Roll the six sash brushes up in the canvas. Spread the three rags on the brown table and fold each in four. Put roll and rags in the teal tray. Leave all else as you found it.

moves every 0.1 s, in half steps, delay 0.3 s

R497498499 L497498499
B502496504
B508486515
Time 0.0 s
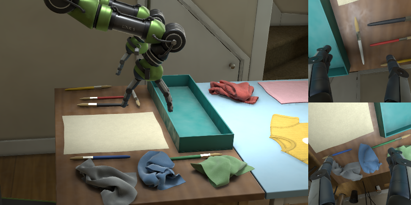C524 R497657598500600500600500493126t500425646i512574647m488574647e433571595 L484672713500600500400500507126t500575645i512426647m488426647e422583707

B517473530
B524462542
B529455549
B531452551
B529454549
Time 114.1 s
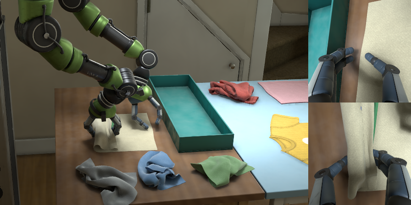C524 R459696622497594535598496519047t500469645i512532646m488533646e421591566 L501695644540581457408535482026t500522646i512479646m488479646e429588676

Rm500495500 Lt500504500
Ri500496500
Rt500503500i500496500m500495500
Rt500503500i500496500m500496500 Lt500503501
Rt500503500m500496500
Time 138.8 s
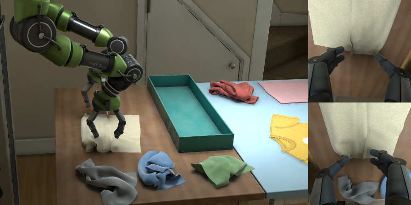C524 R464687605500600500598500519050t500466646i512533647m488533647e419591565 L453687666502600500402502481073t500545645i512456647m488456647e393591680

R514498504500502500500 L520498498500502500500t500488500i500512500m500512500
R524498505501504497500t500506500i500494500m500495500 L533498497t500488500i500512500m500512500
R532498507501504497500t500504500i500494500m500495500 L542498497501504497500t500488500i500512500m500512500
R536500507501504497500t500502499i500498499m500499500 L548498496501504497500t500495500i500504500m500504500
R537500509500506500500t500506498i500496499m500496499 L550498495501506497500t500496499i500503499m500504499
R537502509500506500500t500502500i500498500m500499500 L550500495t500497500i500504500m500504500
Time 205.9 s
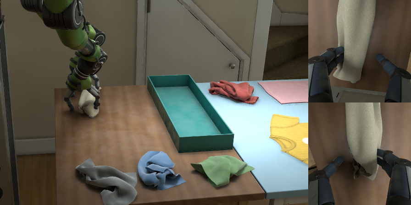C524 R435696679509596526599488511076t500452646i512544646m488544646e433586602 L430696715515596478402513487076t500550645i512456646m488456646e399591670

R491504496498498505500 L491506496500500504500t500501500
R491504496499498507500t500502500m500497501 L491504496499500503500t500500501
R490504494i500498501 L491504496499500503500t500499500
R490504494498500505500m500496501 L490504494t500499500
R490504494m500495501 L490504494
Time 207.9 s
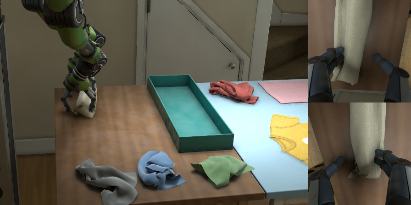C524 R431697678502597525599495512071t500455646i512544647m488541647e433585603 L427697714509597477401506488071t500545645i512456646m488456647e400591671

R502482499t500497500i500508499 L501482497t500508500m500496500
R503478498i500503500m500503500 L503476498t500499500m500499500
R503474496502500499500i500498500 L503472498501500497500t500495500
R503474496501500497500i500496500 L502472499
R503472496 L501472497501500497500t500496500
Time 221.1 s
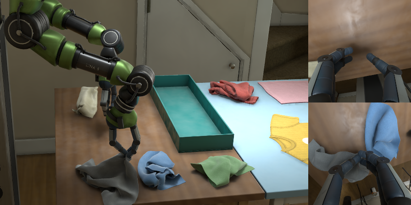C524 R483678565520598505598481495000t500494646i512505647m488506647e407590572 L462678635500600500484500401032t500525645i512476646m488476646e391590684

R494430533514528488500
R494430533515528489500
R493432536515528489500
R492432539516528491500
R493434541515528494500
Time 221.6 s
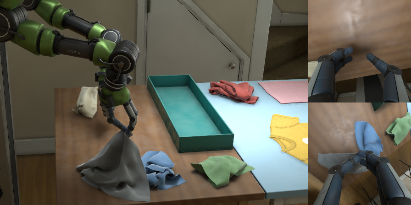C524 R482661572534594508591469472000t500494646i512505647m488506647e394586574 L462678635500600500484500401032t500525645i512476646m488476646e391590684

R493434541513528499500
R494434542513528502500
R492434543513528502500
R493436545513528502500
R493436545511528503500
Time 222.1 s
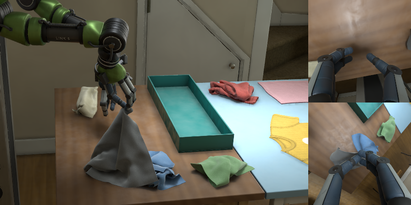C524 R481646581540591509580469449000t500494646i512505647m488505647e387583572 L462678635500600500484500401032t500525645i512476646m488476646e391590684

R494436547511526503500
R494436547513526502500
R493438548512526500500
R492440546512524500500
R493450541511520499500
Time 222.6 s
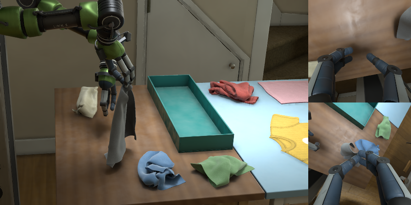C524 R480633590540591508569475432000t500494646i512505647m488505647e384582566 L462678635500600500484500401032t500525645i512476646m488476646e391590684

R494460531508514498500m500488495
R496478518504508500500
hold
hold
R500498500502500499500
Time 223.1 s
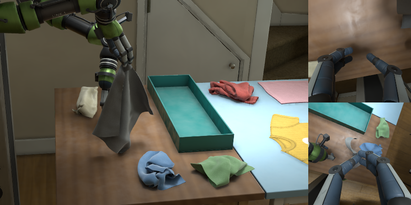C524 R479620600542591508556481419000t500495646i512505647m488505647e384581557 L462678635500600500484500401032t500525645i512476646m488476646e391590684

hold
hold
hold
hold
hold
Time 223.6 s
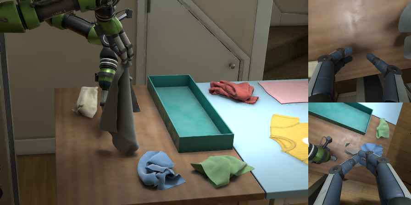C524 R479619600542591508555482419000t500494646i512505647m488505647e384581558 L462678635500600500484500401032t500525645i512476646m488476646e391590684

hold
hold
hold
hold
hold
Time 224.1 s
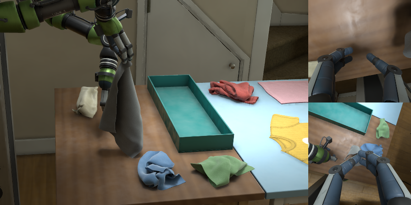C524 R479619600542590508555482419000t500494646i512505647m488505647e384581558 L462678635500600500484500401032t500525645i512476646m488476646e391590684

hold
hold
hold
hold
hold
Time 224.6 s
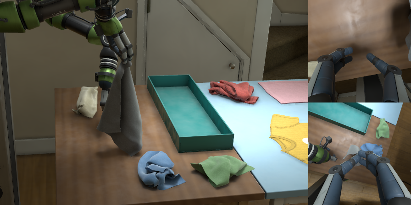C524 R479619600542590508555482419000t500494646i512505647m488505647e384581558 L462678635500600500484500401032t500525645i512476646m488476646e391590684

hold
hold
hold
hold
hold
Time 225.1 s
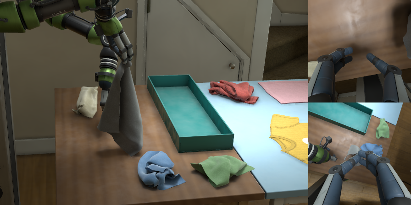C524 R479619600542590508555482419000t500494646i512505647m488505647e384581558 L462678635500600500484500401032t500525645i512476646m488476646e391590684

hold
hold
hold
hold
hold
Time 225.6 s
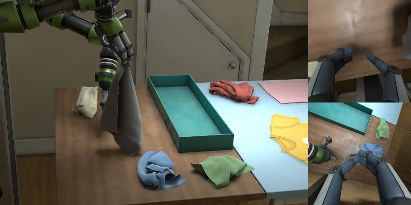C524 R479619600542590508555482419000t500494646i512505647m488505647e384581558 L462678635500600500484500401032t500525645i512476646m488476646e391590684

hold
hold
hold
hold
hold
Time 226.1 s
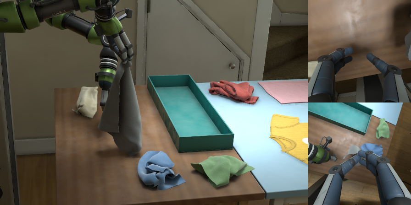C524 R479619600542590508555482419000t500494646i512505647m488505647e384581558 L462678635500600500484500401032t500525645i512476646m488476646e391590684

hold
hold
hold
hold
hold
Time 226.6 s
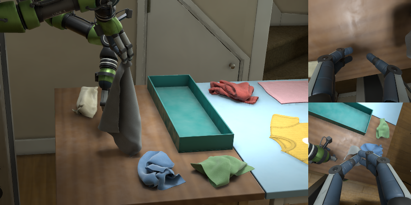C524 R479619600542590508555482419000t500494646i512505647m488505647e384581558 L462678635500600500484500401032t500525645i512476646m488476646e391590684

hold
hold
hold
hold
hold
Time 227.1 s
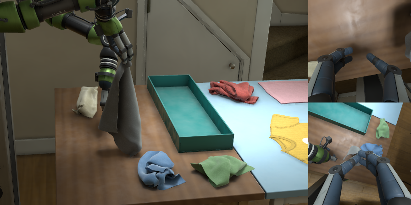C524 R479619600542590508555482419000t500494646i512505647m488505647e384581558 L462678635500600500484500401032t500525645i512476646m488476646e391590684

hold
R500500500500504500500 L499496498499502494500t500502500i500497500m500498500
R501500502500506500500 L500492496496504489500t500503500m500497500
R501500502500512500500 L501488493494508481500
R501500502500514500500 L503484489491512473500
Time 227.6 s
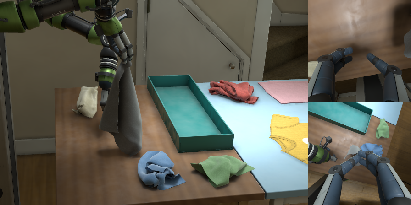C524 R479619600542590508555482419000t500494646i512505647m488505647e384581558 L462678635500600500484500401032t500525645i512476646m488476646e391590684

R501498502500516500500 L502482487491514468500
R502498503500516500500 L501482486491514468500
R504498503499516498500 L499482487491514468500
R503500501499516498500 L502482487491514468500
R503500501500516500500 L502482487491514468500
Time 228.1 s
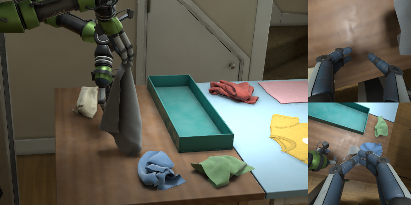C524 R479620600542591504547482414000t500494646i512505647m488505647e384580555 L463675633518598494476499403038t500528645i512473647m488473646e384589688

R503500501500518500500 L502482487490514469500
R504500503500518500500 L502484487490514469500
R504498503502516499500 L502484487491514468500
R504498503502516499500 L502484487491514468500
R503500501500516500500 L503484489491514468500
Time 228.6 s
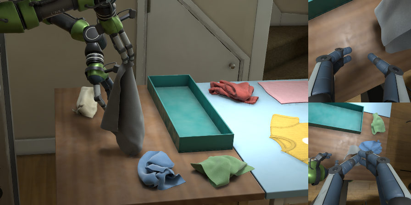C524 R480620601543590498535482408000t500494646i512505647m488505647e385580552 L464671629540590484465499406038t500528645i512473647m488473646e378586693

R503500501500518500500 L505484488491514468500
R504500503500516500500 L505484488491514468500
R505498502500516500500 L502484487490514469500
R504500503500516500500 L502484487490514469500
R505500502500518500500 L505482488490512469500
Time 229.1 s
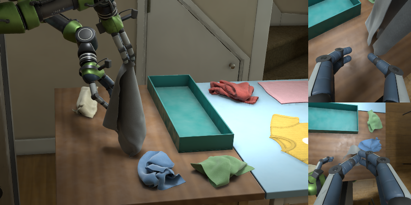C524 R481620601542591493523482404000t500494646i512505647m488505647e386580550 L465667626558577473455503411038t500528645i512473647m488473646e374585696

R504500503500516500500 L505484488491512468500
R503498501499514498500 L503486489491512473500
R503500501500510500500 L502490492494510478500
R500500500500506500500
hold
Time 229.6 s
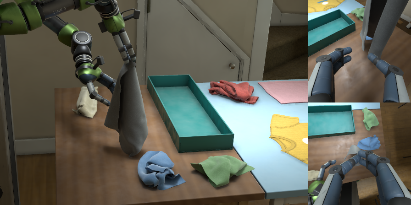C524 R482620601541591488511482402000t500494646i512505647m488505647e389581548 L467663623571559462448508415038t500528645i512473647m488473646e373584697

hold
hold
hold
hold
hold
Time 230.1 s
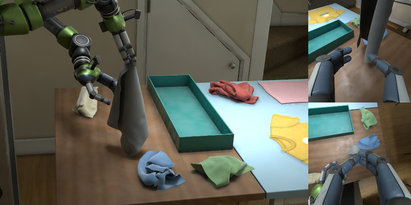C524 R482620601540591486507482402000t500494646i512505647m488505647e389581547 L467662623574553458446510417038t500528645i512473647m488473646e373584697

hold
hold
hold
hold
hold
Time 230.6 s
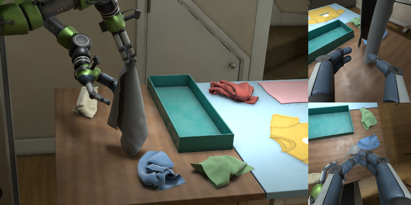C524 R482620601540590486507482402000t500494646i512505647m488505647e389581547 L467662622574553458446510417038t500528645i512473647m488473646e373584697

hold
hold
hold
hold
hold
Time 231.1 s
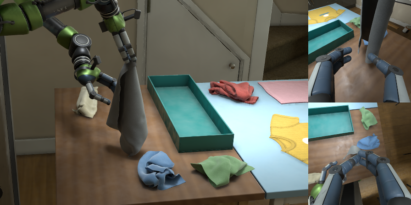C524 R482620601540590486507482402000t500494646i512505647m488505647e389581547 L467662622574553458446510417038t500528645i512473647m488473646e373584697

hold
hold
hold
hold
hold
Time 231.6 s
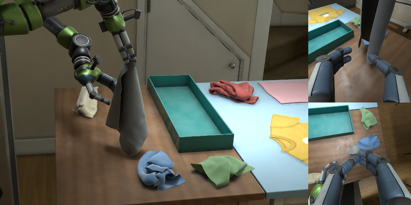C524 R482620601540590486507482402000t500494646i512505647m488505647e389581547 L467662622574553458446510417038t500528645i512473647m488473646e373584697

hold
hold
hold
hold
hold
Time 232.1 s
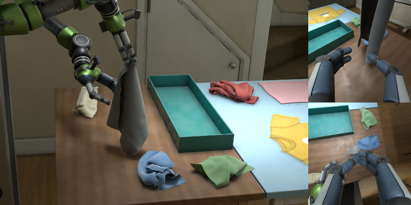C524 R482620601540590486507482402000t500494646i512505647m488505647e389581547 L467662622574553458446510417038t500528645i512473647m488473646e373584697

hold
hold
hold
hold
Li500501500
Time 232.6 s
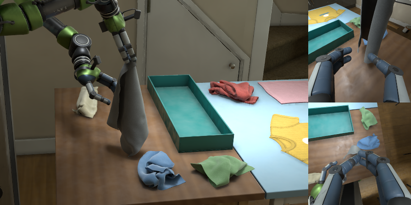C524 R482620601540590486507482402000t500494646i512505647m488505647e389581547 L467662622574553458446510417038t500528645i512473647m488473646e373584697

L503502498t500499500m500501500
L509506495t500496499i500504499m500503499
L517510493t500500501i500501500m500501500
L520514491t500496500i500503500m500503500
L525516491t500498501i500501501
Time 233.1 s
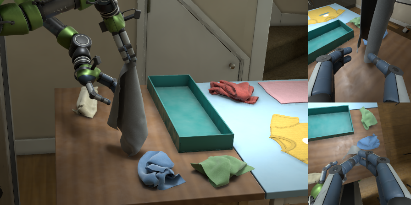C524 R482620601540590486507482402000t500494646i512505647m488505647e389581547 L468662622574553458446510417035t500527645i512475646m488474646e374584696

L525518491t500497499i500502500
L526518490t500493498i500506499m500505499
L524516489t500500501i500501500m500501500
L524516489t500502501i500499500
L524516489
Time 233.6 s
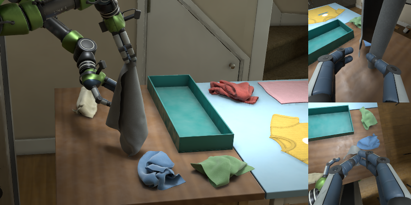C524 R482620601540590486507482402000t500494646i512505647m488505647e389581547 L472666620574553458446510417029t500523645i512477647m488477646e378586693

L519514489
L516510491
hold
hold
hold
